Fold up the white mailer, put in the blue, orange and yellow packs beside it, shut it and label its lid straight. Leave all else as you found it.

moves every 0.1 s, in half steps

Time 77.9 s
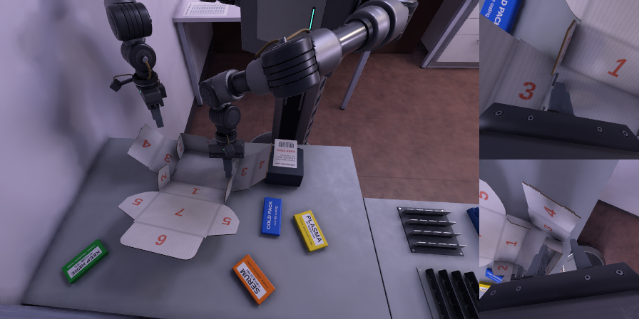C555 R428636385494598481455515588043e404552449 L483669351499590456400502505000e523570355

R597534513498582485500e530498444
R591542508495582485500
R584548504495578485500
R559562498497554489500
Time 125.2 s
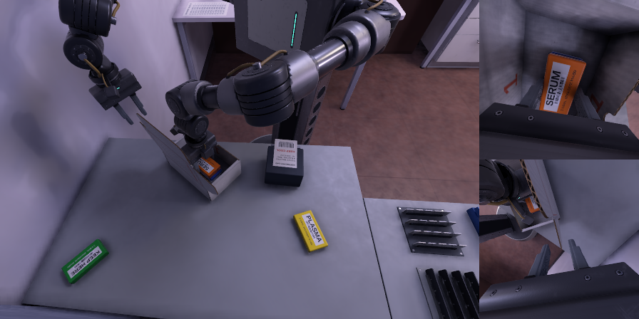C555 R419619373514599498427509432036e420538436 L461670363500600500566500575058e509571339

L500500500
hold
hold
L502492501
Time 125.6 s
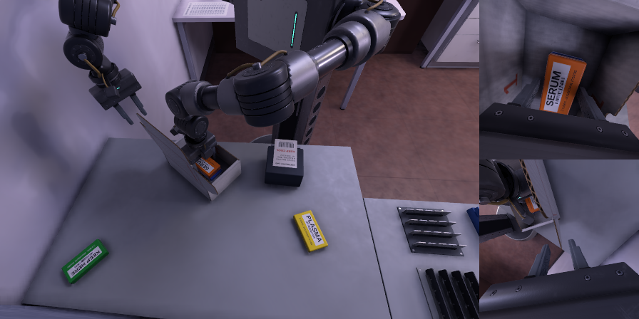C555 R419619373514599498427509432036e420538436 L461670363500600500566500575073e509571339

L500456500
L501418498
L506396494
L518400490500502500500
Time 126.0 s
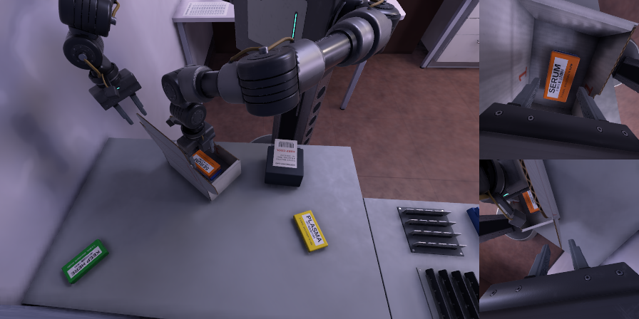C555 R419619373514599498427509432036e420538436 L462656363500600500566500575073e512562337

L544430471501508498500
L571466450501514498500
L587490436501518498500
L589498433500518500500
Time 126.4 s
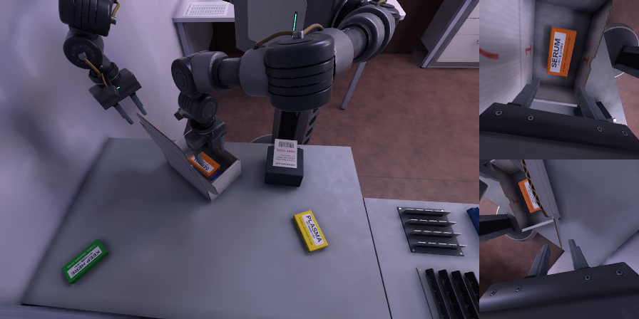C555 R419619373514599498427509432036e420538436 L474647355500600500572500569073e524554328

L590500436500518500500
L589500437500516500500e589490452
L589500437500516500500
L589500437500516500500
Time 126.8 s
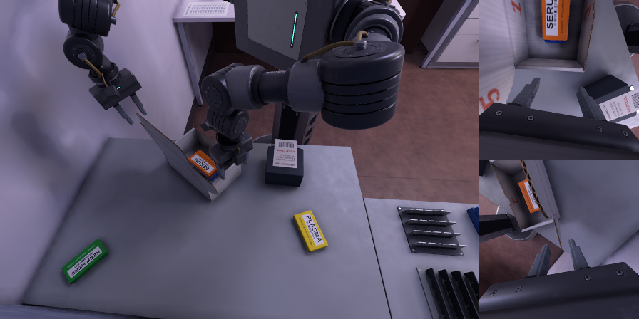C555 R419619373514599498427509432036e420538436 L492647342499600500580501560073e543553318

L590500436501518498500
L590500436499518497500
L589500437498516499500
L589500437500516500500e599498484
